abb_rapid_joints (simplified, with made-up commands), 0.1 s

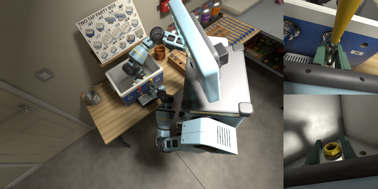R joints 109 25 -119 81 104 -94 -84, 459 -241 149, -35 -35 -87, -61 -62 49, 42. L joints 44 11 -78 117 -16 -61 -129, 363 -144 163, 68 -63 -36, -68 -73 0, 23. Torso joints 495. Base. Camera 175 386 1079, 24 -42 -87, -96 -22 -16
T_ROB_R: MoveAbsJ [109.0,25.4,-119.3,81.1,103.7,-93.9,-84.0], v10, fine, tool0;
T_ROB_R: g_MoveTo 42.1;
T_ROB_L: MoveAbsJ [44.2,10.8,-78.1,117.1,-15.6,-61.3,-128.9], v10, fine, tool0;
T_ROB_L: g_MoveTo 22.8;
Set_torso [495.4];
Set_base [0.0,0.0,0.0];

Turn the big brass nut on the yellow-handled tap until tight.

T_ROB_R: MoveAbsJ [109.8,29.5,-117.9,86.2,101.7,-89.1,-82.7], v300, fine, tool0;
T_ROB_L: MoveAbsJ [44.2,10.6,-78.1,117.1,-15.6,-61.4,-129.0], v10, fine, tool0;
T_ROB_L: g_MoveTo 0.0;
Set_base [0.0,-0.1,0.0];
